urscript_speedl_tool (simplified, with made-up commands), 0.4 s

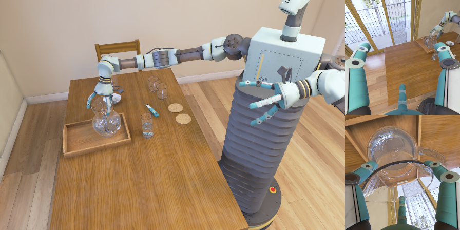R -382 815 1032, -22 94 -25, -36 -31 -88, 117, tips 0 -70 146, 54 25 147, -62 34 149. L 261 493 644, -94 35 -2, -16 -39 91, 142, tips 0 82 147, 71 -41 147, -71 -41 147. Camera 1012, 0 64 77, 100 0 0

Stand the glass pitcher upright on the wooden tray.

right: speedl(in_tool([-0.002, -0.001, 0.002, 0.00, 0.00, 0.00]), a=5)
right: rq_move(0)
right: set_thumb([0.000, -0.033, 0.000])
right: set_index([0.060, 0.048, -0.007])
right: set_middle([-0.016, 0.013, -0.003])
left: speedl(in_tool([0.000, 0.001, 0.003, 0.00, 0.00, 0.00]), a=5)
left: rq_move(0)
left: set_thumb([0.000, 0.000, 0.000])
left: set_index([0.000, 0.000, 0.000])
left: set_middle([0.000, 0.000, 0.000])
